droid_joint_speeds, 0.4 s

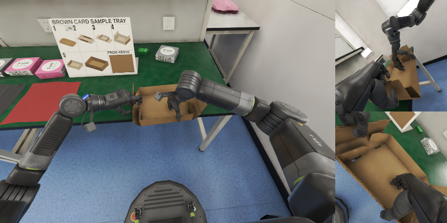R joints 71 32 -70 105 52 -87 52, 486 -83 30, -27 -7 -96, 93 25 -28, 81, tips 15 1 124, 21 93 125, 4 100 124, -12 91 121, -27 92 108. L joints 35 38 -25 111 82 -56 -34, 487 91 87, 20 -44 -88, -36 80 -48, 20, tips 16 -22 107, 17 -71 108, 6 -44 74, -10 -40 66, -22 -39 60. Torso joints 187. Base. Head -6 46. Camera 148 -7 528, 57 -7 -82, -10 -99 2

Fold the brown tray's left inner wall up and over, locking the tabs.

[0.00, 0.00, 0.00, 0.00, 0.00, 0.00, 0.00, 0.17, 0.000, 0.000, 0.000, 0.000, 0.000, 0.000, 0.000, 0.000, 0.000, 0.000, 0.000, 0.000, 0.000, 0.000, 0.000, -0.05, 0.09, 0.14, -0.04, 0.30, -0.04, -0.23, 0.80, 0.002, -0.003, 0.000, 0.000, 0.000, 0.000, 0.000, 0.000, 0.000, 0.000, 0.000, 0.000, 0.000, 0.000, 0.000, 0.000, 0.000, 0.000, 0.000, 0.00, 0.00]
